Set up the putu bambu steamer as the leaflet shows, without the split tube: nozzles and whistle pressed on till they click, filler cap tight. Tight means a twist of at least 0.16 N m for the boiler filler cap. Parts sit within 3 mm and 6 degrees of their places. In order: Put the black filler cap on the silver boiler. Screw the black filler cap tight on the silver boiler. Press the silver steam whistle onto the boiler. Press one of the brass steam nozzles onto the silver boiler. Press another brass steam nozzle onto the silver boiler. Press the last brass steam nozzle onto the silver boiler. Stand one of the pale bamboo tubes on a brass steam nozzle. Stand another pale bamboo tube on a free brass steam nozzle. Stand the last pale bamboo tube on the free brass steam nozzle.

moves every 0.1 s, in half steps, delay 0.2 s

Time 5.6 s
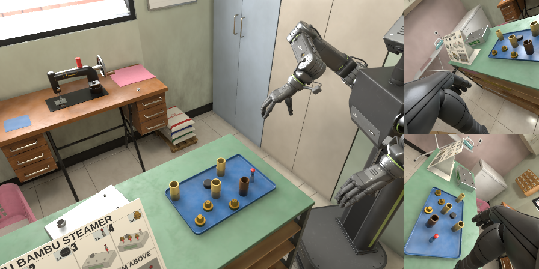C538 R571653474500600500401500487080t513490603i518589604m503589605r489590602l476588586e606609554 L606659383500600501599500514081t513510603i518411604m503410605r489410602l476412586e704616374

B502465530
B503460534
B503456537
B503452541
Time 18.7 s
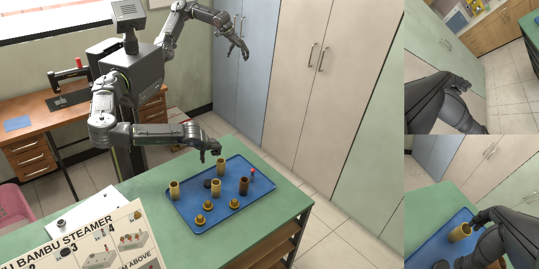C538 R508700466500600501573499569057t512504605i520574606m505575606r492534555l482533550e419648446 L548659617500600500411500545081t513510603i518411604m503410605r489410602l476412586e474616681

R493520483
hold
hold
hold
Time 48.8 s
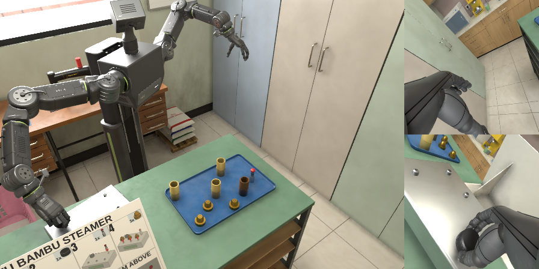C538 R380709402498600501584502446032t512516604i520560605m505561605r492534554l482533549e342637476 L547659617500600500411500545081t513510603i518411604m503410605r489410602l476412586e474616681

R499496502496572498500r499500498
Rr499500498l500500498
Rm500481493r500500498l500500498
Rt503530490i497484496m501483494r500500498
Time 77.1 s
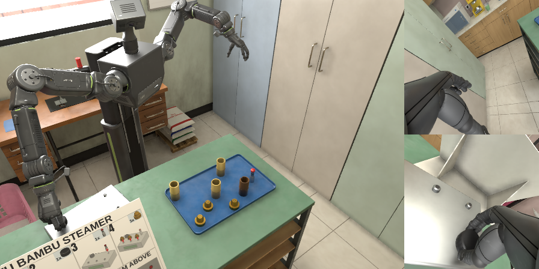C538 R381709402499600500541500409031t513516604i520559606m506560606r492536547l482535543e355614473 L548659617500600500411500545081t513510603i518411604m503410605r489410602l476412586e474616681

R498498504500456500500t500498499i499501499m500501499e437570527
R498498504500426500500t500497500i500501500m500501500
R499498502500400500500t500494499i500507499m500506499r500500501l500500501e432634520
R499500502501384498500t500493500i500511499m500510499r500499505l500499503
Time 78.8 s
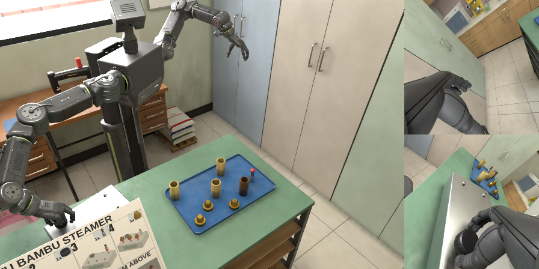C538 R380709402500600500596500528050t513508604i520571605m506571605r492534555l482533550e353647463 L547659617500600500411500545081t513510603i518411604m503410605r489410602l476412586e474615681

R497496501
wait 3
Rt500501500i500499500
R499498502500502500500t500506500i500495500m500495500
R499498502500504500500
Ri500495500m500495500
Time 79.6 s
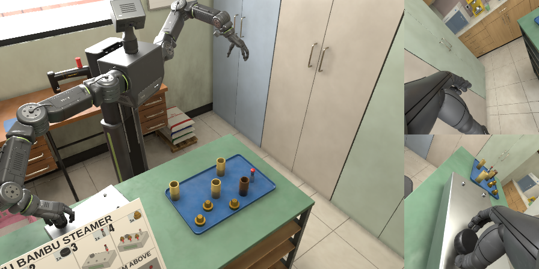C538 R380709402500600500596500528050t513508604i520571605m506571605r492534555l482533550e353647463 L548659617500600500411500545081t513510603i518411604m503410605r489410602l476412586e474615681

R499500502500506500500t500504500i500495500m500495500
R501500503500508500500t500504500i500495500m500495500e496492503
R501500503500518500500t500499500i500495500m500495500
R501498503500548500500i500495500m500495500
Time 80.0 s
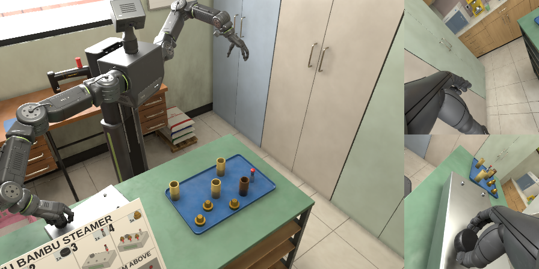C538 R380709402500600500597500526039t513513604i520565605m505565605r492534555l482533550e353647464 L547659617500600500411500545081t513510603i518411604m503410605r489410602l476412586e474615681

R499498502500584500500i500501500m500495500
R498498504500614500500t500502500i500499500m500499500
R496498503498626499500t501515498i499494499m499494498r500500499l500500499e448432573
R496498503498630499500t502528493i499486497m499487495r500500497l500500498
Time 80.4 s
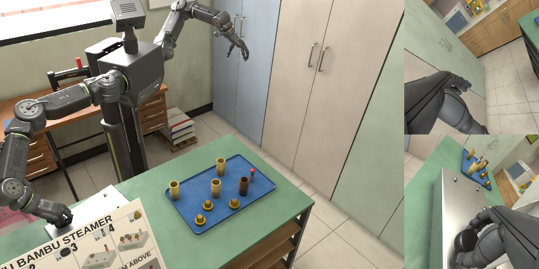C538 R380709402499600500599501511036t512512604i520561605m506561606r492534555l482533550e349644468 L548659617500600500411500545081t513510603i518411604m503410605r489410602l476412586e474615681

R496496503498630499500t504535488i498482495m499482492
R497496501497622496500m499481492l501500498
R496496503496606498500t503533488i498481494m499479492r500500498l501501498
R498496504496572498500r500500498
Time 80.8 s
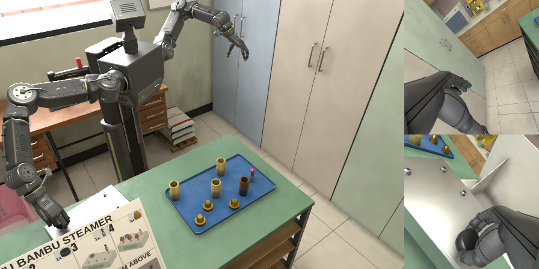C538 R380709402498600501579502438031t513517604i520560605m505561606r492534553l482533548e343632477 L547659617500600500411500545081t513510603i518411604m503410605r489410602l476412586e474615681

Rr500500498l500500498
Ri497481494r499500498l500500498
hold
R496496503500502500500r500500498l500500498
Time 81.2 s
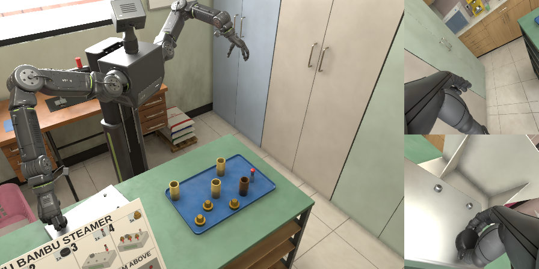C538 R380709402499600500542500409030t513517604i521560605m504561606r492534551l483534546e354614474 L548659616500600500411500545081t513510603i518411604m503410605r489410602l476412586e474615681

hold
hold
Rr500501499l500501499
R496496503500498500500t500518496i499490498m500489497
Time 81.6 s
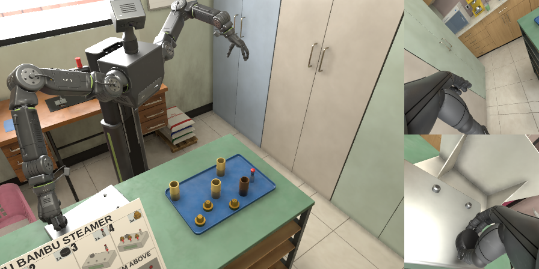C538 R380709402499600500540500408030t513517604i520560605m504561606r492534549l482534544e355614473 L548659616500600500411500545081t513510603i518411604m503410605r489410602l476412586e474615681

R496496503500496500500t500501500i500499500m500499500r500500501l500500501
R498496504500492500500t500499500i500501500m500501500r500499501l500499501
R498498504500488500500t500499500i500501500m500501500
R498498504500472500500t500498500i500501500m500502500
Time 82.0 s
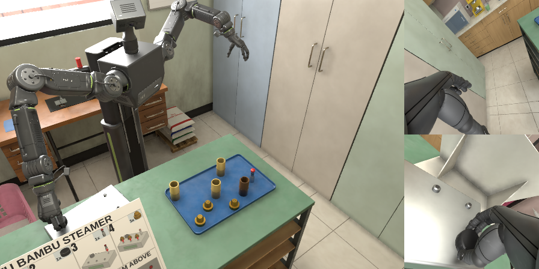C538 R380709402500600500541500409033t513515605i521561606m504562606r492534548l482534544e354614474 L548659617500600500411500545081t513510603i518411604m503410605r489410602l476412586e474615681

R499498502500444500500t499498500i500502500
R499498502500416500500t499492500i499508500m500508499r500500502l500500501
R499500502500394500500i499509500m501507499r500500503
R500500500500380500500t500495500i499506500r500499503l501499504
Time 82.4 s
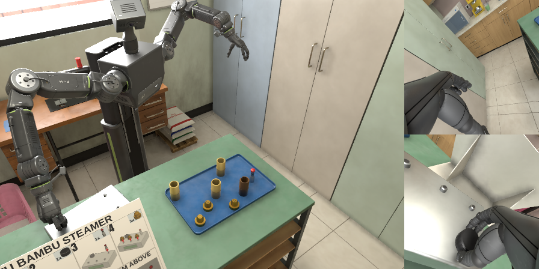C538 R380709402499600500558500418038t513513605i521563606m504565606r492534549l482534544e348620476 L548659617500600500411500545081t513510603i518411604m503410605r489410602l476412586e474615681

R503500499501374498500m501501500r500500502e519600453
R503498499501372498500r500500502l500500502
R503496499501380498500r500500502l500500502
R502496501500394500500t500501500e573516425
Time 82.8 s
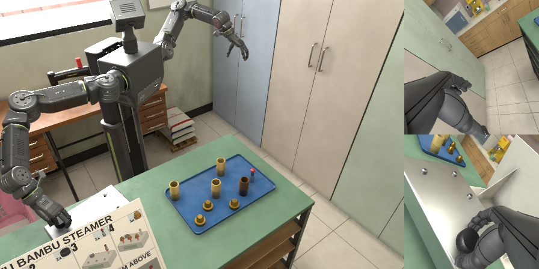C538 R380710402499600500595501470051t513507605i520571606m505571605r492533552l482533548e341642476 L547659617500600500411500545081t513510603i518411604m503410605r489410602l476412586e474616681

R502496501500428500500r500500502
R501498503l500500501
R501498503502486501500
hold
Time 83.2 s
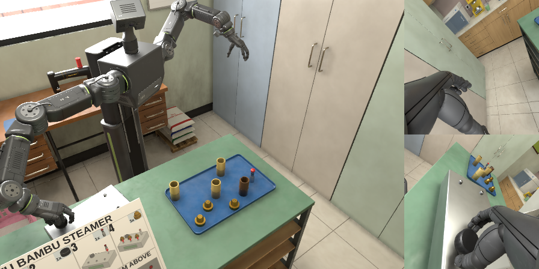C538 R380709402500600500598500522050t513508605i520571606m505571606r492533554l482533549e351647465 L548659616500600500411500545081t513510603i518411604m503410605r489410602l476412586e474616681

hold
hold
R500500500500502500500t500505500i500496500m500495500
R499500502500504500500
Ri500496500m500494500
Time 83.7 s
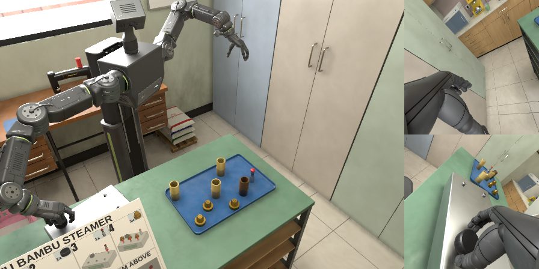C538 R380709402500600500596500528050t513508605i520571606m505571606r492533555l482533550e353647463 L547659617500600500411500545081t513510603i518411604m503410605r489410602l476412586e474616681

R499498502500506500500t500504500i500495500m500494500
R499498502500508500500t499504500i500495500m500494500
R499498502500518500500i500494500m500494500
R499498502500548500500t500499500i500494500m500494500
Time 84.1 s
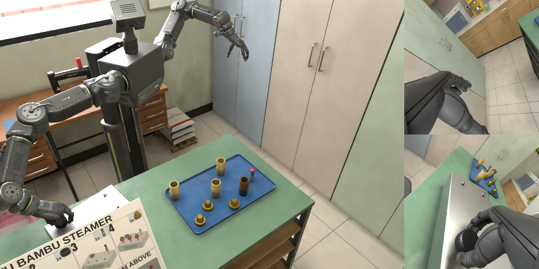C538 R380709402500600500597500526039t513513605i520566606m505564606r492533555l482533550e353647463 L548659617500600500411500545081t513510603i518411604m503410605r489410602l476412586e474616681

R499498502499584502500i500494500m500499500
R499498502497612501500t501508499i500496499m500496498e438452572
R496498503498626499500t502522495i499490497m499489495r500501498l500500499
R496498503498632499500t503534489i498484495m499483493r500500497l501500498
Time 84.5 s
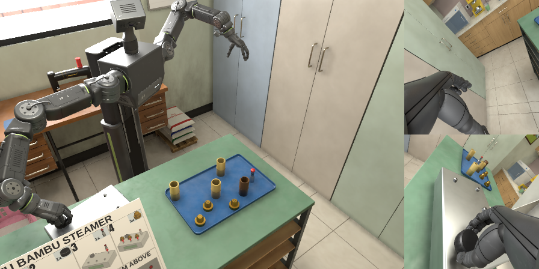C538 R380709402499600501600501505035t512512605i520560606m506560606r492533555l482533550e349645468 L548659617500600500411500545081t513510603i518411604m503410605r489410602l476412586e474616681

R496498503499632497500t504535487i498482494m499481492
R498496504496622498500t503533488r500500498l501501498
R498496504496606498500r500500498l500500498
R498496504496572498500i497482494r500500498
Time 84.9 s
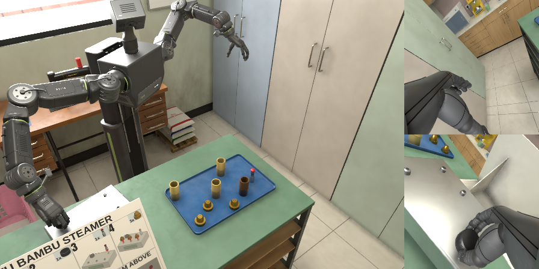C538 R380710402498600501579502438031t513516604i520560605m505561605r492533553l483533548e343632477 L547659617500600500411500545081t513510603i518411604m503410605r489410602l476412586e474616681

Rr500500498l500500498
hold
Rr499500498l500501498
hold
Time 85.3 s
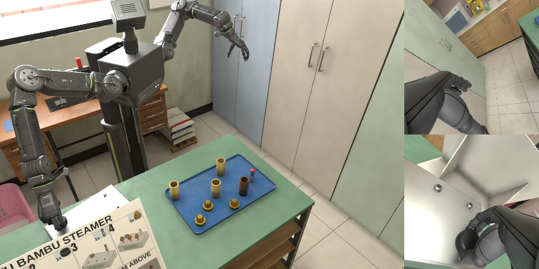C538 R380709402499600500542500409030t512517604i520559605m505561605r492533550l482533546e354615474 L548659616500600500411500545081t513510603i518411604m503410605r489410602l476412586e474616681

hold
R499498502r500501499l500501499
hold
hold
hold
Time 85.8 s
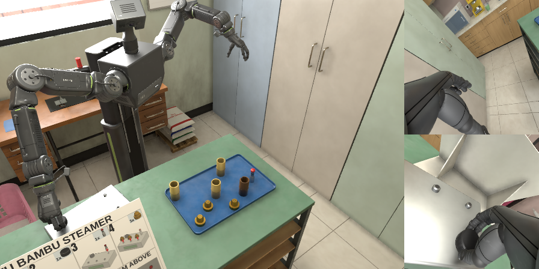C538 R380709402500600500540500408030t512517604i520559605m505561605r492534548l482534544e354614474 L548659616500600500411500545081t513510603i518411604m503410605r489410602l476412586e474616681

R498498504500498500500t502521495i499489497m500488496
R498496504500496500500t500504500i500498500m500498500
R497496505500490500500t500499500i500501500m500501500
R498498504500482500500t500499500i500501500m500501500
R498498504500456500500t500498500i499501500m500501500e437570527
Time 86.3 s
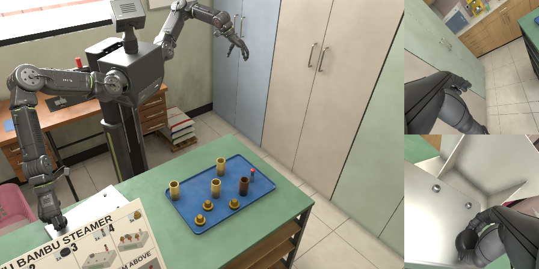C538 R380709402500600500541500409031t512516604i520560605m505561605r492534548l482535544e354614474 L548659617500600500411500545081t513510603i518411604m503410605r489410602l476412586e474616681

R499498502500428500500t500497500i500501500m500502500
R499498502500400500500t500493499i499507499m500507499r500500502l500500501e432636520
R499500502501384498500t500493500i500510499m500509499r500498503l500500503
R502500501501374498500t500495500m500506500r500499505l500499503
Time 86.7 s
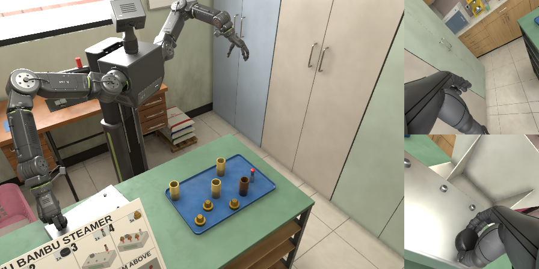C538 R380709402499600500553500415036t513514605i520563606m505563606r492534548l482535544e346623477 L548659617500600500411500545081t513510603i518411604m503410605r489410602l476412586e474616681

R504498500501370498500t500498500i500503500m500502500r500500503l501498503
R504496500500376500500r500500502l501498503
R503496499500386500500t500501500r500500502e572528422
R502496501500414500500
